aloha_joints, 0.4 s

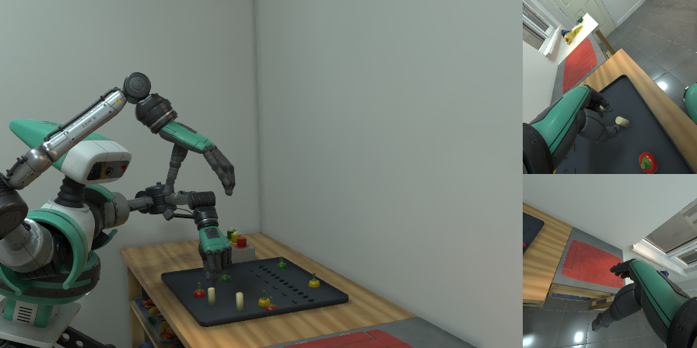R joints 22 119 34 92 115 -89 17, 458 -382 392, 0 0 -100, 100 0 0, 96, tips 15 -12 123, 21 106 124, 4 106 125, -13 107 122, -28 104 102. L joints 106 57 -81 125 95 -60 -2, 449 60 78, 0 0 -100, -35 94 0, 17, tips 15 -24 124, 16 -69 125, 6 -44 74, -10 -40 66, -22 -39 59. Torso joints 129. Base. Camera 551 -1578 579, 3 99 -13, 100 -3 -3
[1.842, 1.003, -1.419, 2.175, 1.661, -1.046, -0.040, 0.18, 0.015, -0.024, 0.124, 0.016, -0.069, 0.125, 0.006, -0.044, 0.074, -0.010, -0.040, 0.066, -0.022, -0.039, 0.059, 0.387, 2.079, 0.595, 1.597, 1.999, -1.547, 0.300, 1.00, 0.015, -0.012, 0.123, 0.021, 0.106, 0.124, 0.004, 0.106, 0.125, -0.013, 0.107, 0.122, -0.028, 0.104, 0.102, 0.129, 0.000, 0.000, 0.000]

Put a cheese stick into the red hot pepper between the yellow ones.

[1.810, 1.010, -1.435, 2.184, 1.631, -1.020, -0.053, 0.18, 0.015, -0.024, 0.124, 0.015, -0.069, 0.125, 0.006, -0.044, 0.074, -0.010, -0.040, 0.066, -0.021, -0.039, 0.059, 0.386, 2.079, 0.595, 1.597, 1.999, -1.546, 0.300, 1.00, 0.015, -0.012, 0.123, 0.021, 0.106, 0.124, 0.004, 0.106, 0.125, -0.013, 0.107, 0.122, -0.028, 0.104, 0.102, 0.129, 0.000, 0.000, 0.000]
